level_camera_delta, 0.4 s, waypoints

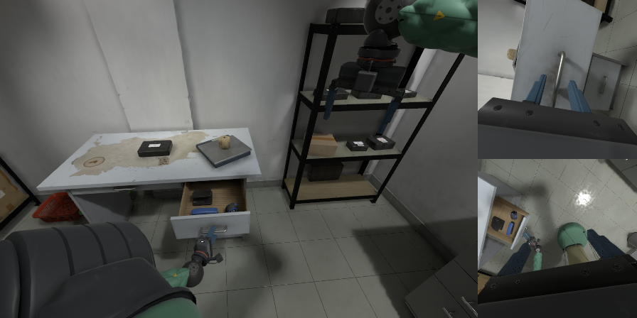R 274 192 428, 0 100 0, 77 0 -64, 110. L -119 810 532, 28 18 94, 2 98 -19, 42. Camera 876, 0 58 81, 100 0 0

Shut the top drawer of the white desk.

R500500500500500500500 L502501506500500500458
